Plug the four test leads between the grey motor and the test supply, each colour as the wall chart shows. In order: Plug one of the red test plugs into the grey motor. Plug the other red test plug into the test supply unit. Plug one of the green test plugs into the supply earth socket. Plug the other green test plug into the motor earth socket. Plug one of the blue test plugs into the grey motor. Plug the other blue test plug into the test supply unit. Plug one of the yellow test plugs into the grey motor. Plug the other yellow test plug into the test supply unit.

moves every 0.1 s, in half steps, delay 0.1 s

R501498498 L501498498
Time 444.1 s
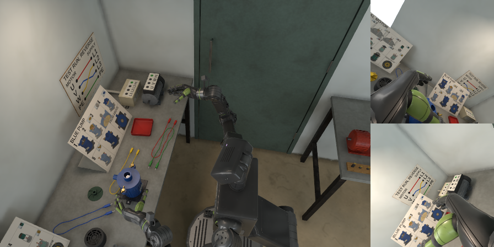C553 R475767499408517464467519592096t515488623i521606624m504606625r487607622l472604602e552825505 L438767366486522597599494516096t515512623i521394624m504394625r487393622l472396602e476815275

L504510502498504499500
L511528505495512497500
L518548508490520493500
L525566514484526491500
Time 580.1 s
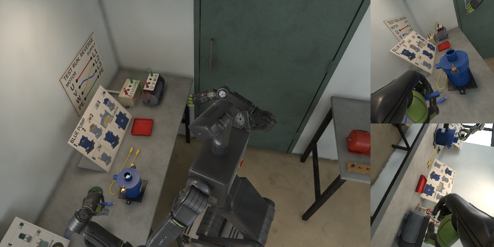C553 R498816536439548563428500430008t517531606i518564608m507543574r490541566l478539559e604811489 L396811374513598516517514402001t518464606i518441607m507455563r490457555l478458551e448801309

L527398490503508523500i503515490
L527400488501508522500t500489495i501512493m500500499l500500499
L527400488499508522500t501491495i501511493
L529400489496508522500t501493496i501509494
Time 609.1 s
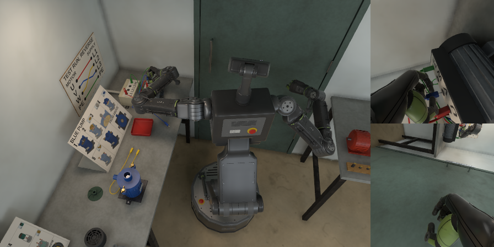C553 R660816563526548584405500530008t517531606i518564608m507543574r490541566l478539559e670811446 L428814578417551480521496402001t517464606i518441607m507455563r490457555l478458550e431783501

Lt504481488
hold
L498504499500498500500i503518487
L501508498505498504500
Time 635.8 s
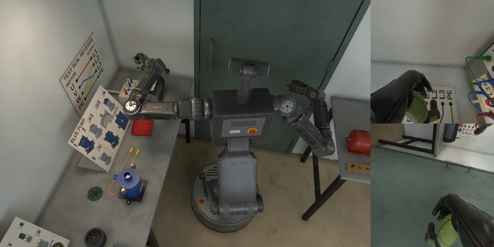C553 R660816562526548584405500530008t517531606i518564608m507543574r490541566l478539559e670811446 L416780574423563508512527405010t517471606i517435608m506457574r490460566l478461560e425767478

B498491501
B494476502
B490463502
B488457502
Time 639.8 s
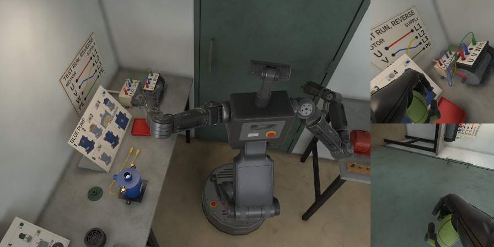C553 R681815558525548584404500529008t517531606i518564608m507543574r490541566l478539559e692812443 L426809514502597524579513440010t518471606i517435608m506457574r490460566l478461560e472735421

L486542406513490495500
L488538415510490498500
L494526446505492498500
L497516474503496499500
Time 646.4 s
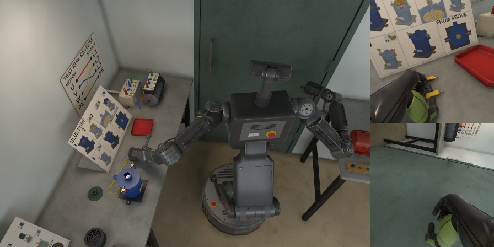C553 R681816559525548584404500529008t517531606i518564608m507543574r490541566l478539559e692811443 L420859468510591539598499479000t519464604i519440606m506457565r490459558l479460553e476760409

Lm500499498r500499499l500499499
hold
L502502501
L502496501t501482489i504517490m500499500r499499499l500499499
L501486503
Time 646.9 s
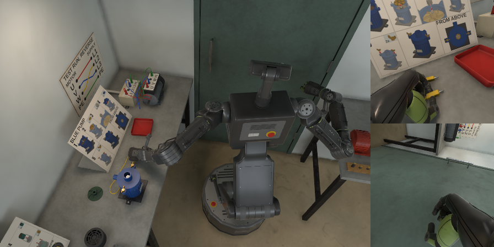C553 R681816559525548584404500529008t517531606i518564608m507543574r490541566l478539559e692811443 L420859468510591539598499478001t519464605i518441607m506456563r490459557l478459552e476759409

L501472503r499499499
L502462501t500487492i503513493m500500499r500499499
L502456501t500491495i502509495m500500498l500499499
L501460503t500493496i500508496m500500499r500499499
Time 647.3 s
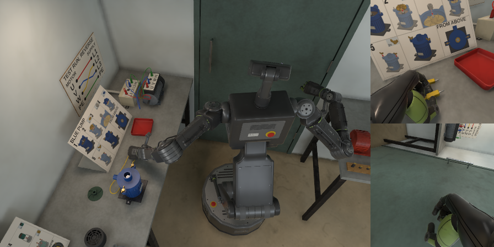C553 R681815559525548584404500529008t517531606i518564608m507543574r490541566l478539559e692811443 L420853468510591539598499479001t519464605i522441607m506455562r490457556l478458551e477753410

L501478503
Ll500501500
hold
hold
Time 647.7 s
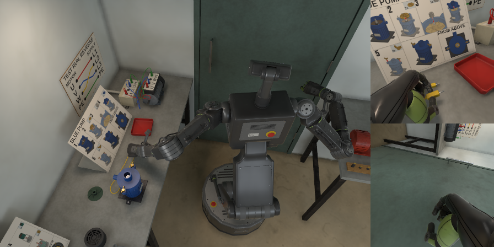C553 R681815559525548584404500529008t517531606i518564608m507543574r490541566l478539559e692811443 L420849468510591539598499479001t518464605i519441607m506455562r490457555l478458550e477750410

L504480506498496504500
L505462513495490506500e500454515
L510448522489482510500
L514442531484476515500
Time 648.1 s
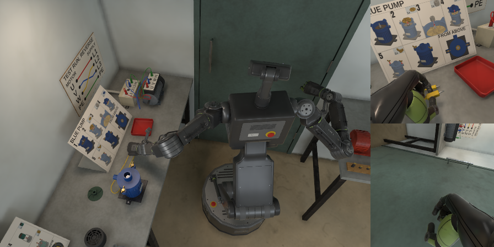C553 R681815558525548584404500529008t517531606i518564608m507543574r490541566l478539559e692812443 L420844470504593537599502484001t518464605i519441607m506455562r490457555l477458550e476740415

L517440534485474517500t501491495m500500501r500500501l501500501
L518438537485472517500t501489494i502510494
L517432534485472517500t501487493i502512493
L519426535485472517500t502486492i503514492
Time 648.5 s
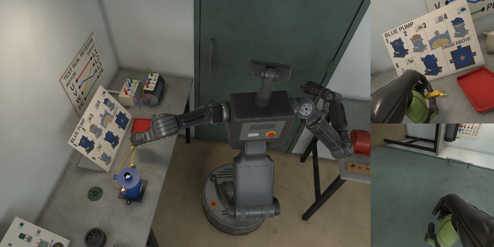C553 R681815559525548584404500529008t517531606i518564608m507543574r490541566l478539559e692812443 L423830476486596525599514504001t518464605i519441607m506455563r490457556l478458551e473724429

L519416535487472518500t502484490i503516490e509452542
L521408536490474517500t503482489i504517489e516466518
L521404532493478515500e525484485
L519402526499482513500t503480488i504519488e528504458
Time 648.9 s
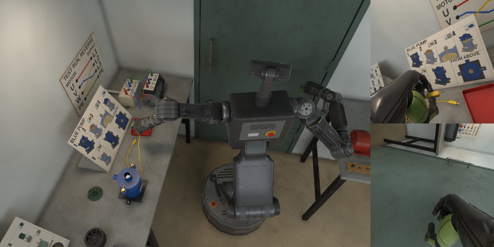C553 R681815559525548584404500529008t517531606i518564608m507543574r490541566l478539559e692811443 L427811483469594512594528522001t518464605i519441607m506455563r490457556l478458551e477716433

L517400521505486509500e533522438
L516398518510492507500e527554418
L516398514514498504500e515594406
L515400507517502501500e508608416
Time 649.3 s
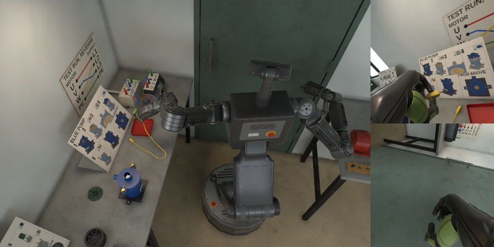C553 R681816559525548584404500529008t517531606i518564608m507543574r490541566l478539559e692811443 L431789487462592512589532531001t518464606i518441608m506455563r490457556l478458551e482727417

L514402502522506499500e507606437
L515400500524508500500e502594457
L515398500525512498500e487594476
L518400499528516497500e473592496
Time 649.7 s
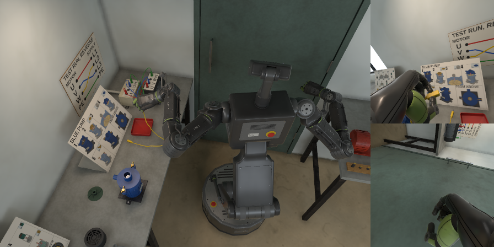C553 R681815559525548584404500529008t517531606i518564608m507543574r490541566l478539559e692811443 L435767488464588529591527532001t518464606i518441608m506455563r490457556l478458551e481749407

L517404497530516496500e470574508
L515406496531518495500e477544511
L514408498531520495500
L516412499531520495500
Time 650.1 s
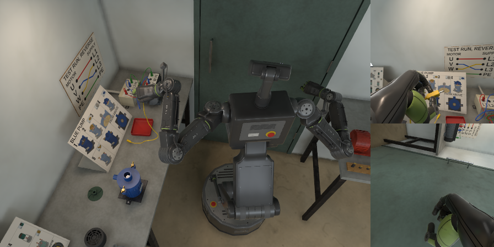C553 R681815559525548584404500529008t517531606i518564608m507543574r490541566l478539559e692811443 L439745488473580553596517524001t518464606i518441608m506455563r490457556l478458551e476759409

L516418499529520494500
L516424499528522496500t502483490i504516490r500500499
L513428500528522496500t501488493i503512493m500500499l500499499
L515430500529522494500t501491495i502509495
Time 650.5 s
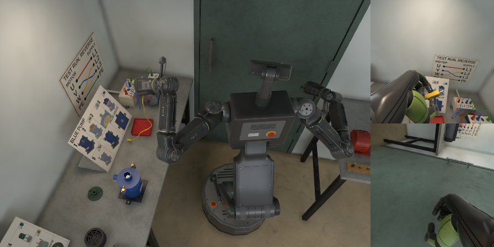C553 R681816559525548584404500529008t517531606i518564608m507543574r490541566l478539559e692811443 L443727488486567573599509511001t518464606i518441608m506455563r490457556l478458551e473760412

L516434503529522494500
L517438506528524496500t501490495i500510494l501501500
L518442508527524495500i501510494
L519448511524524496500t501491495i501509494m500500501
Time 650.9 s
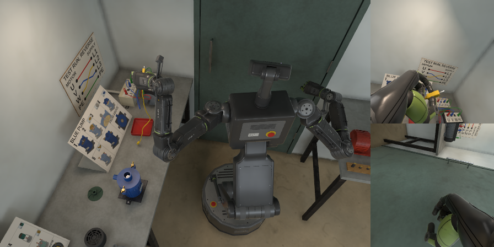C553 R681816559525548584404500529008t517531606i518564608m507543574r490541566l478539559e692811443 L447712489503549587600504495001t518464606i520441608m506455562r490457555l478458550e469760416

L521462516520524496500
L521476521514524498500
L518490524509518500500
L515502525504514502500
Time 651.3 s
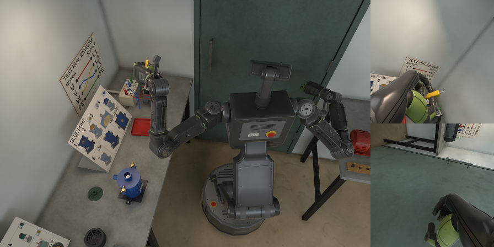C553 R681815559525548584404500529008t517531606i518564608m507543574r490541566l478539559e692811443 L452705492520537591597503477001t518464606i519441608m506455563r490457555l478458550e464761421

L509504518500508500500
hold
hold
hold
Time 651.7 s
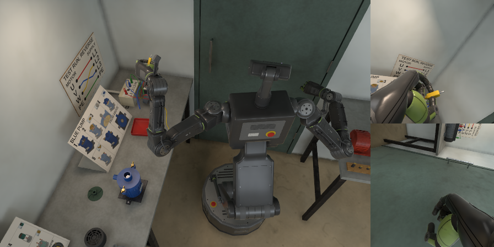C553 R681815559525548584404500529008t517531606i518564608m507543574r490541566l478539559e692811443 L454705495524536590596503473001t518464606i519441608m506455563r490457555l478458550e463762422

L501500503
hold
hold
hold
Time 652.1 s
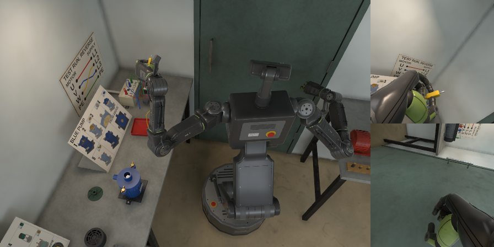C553 R681815559525548584404500529008t517531606i518564608m507543574r490541566l478539559e692811443 L454705495524536590596503473001t518464606i519441608m506455563r490457555l478458550e463762422

L501498503
hold
hold
hold
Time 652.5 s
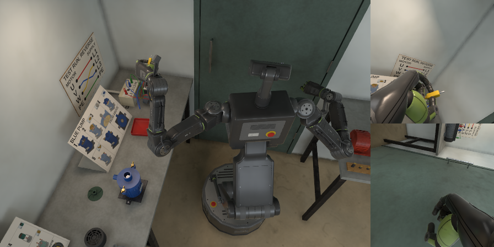C553 R681815559525548584404500529008t517531606i518564608m507543574r490541566l478539559e692811443 L454705494524536590596503473001t518464606i519441608m506455563r490457555l478458550e463762422

hold
hold
hold
hold
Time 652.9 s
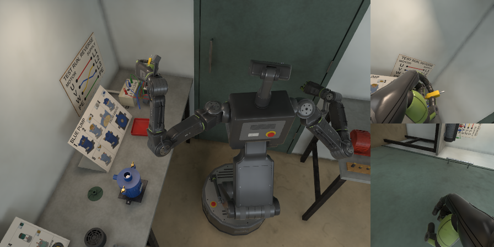C553 R681815559525548584404500529008t517531606i518564608m507543574r490541566l478539559e692811443 L454705494524536590596503473001t518464606i519441608m506455563r490457555l478458550e464762422

hold
Lt503491496
hold
hold
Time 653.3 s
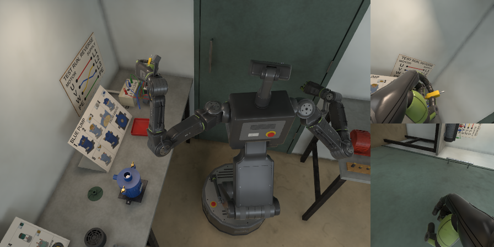C553 R681815559525548584404500529008t517531606i518564608m507543574r490541566l478539559e692811443 L454705494524536590596503473001t518464606i519441608m506455563r490457555l478458550e464762422

hold
hold
hold
hold
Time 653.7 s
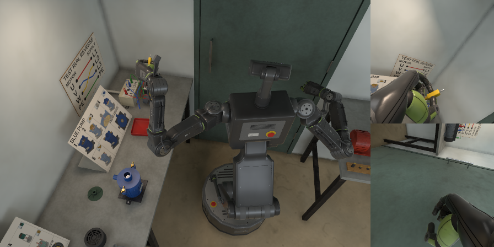C553 R681815559525548584404500529008t517531606i518564608m507543574r490541566l478539559e692811443 L454705494524536590596503473001t519464606i520441608m506455563r490457555l478458550e464762422

hold
hold
hold
hold
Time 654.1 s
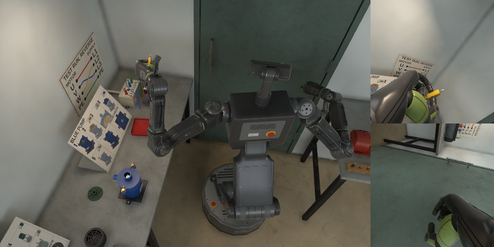C553 R681815559525548584404500529008t517531606i518564608m507543574r490541566l478539559e692811443 L454705494524536590596503473001t519464606i520441608m506455563r490457555l478458550e464762422

hold
hold
hold
hold
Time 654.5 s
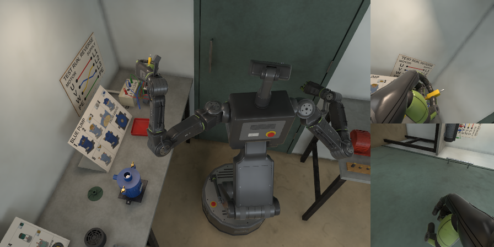C553 R681815559525548584404500529008t517531606i518564608m507543574r490541566l478539559e692811443 L454705494524536590596503473001t519464606i520441608m506455563r490457555l478458550e464762422

hold
hold
hold
hold
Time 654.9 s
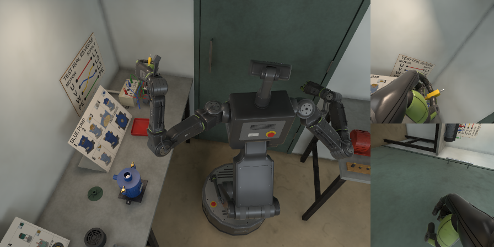C553 R681815559525548584404500529008t517531606i518564608m507543574r490541566l478539559e692811443 L454705494524536590596503473001t519464606i520441608m506455563r490457555l478458550e464762422

hold
hold
hold
hold
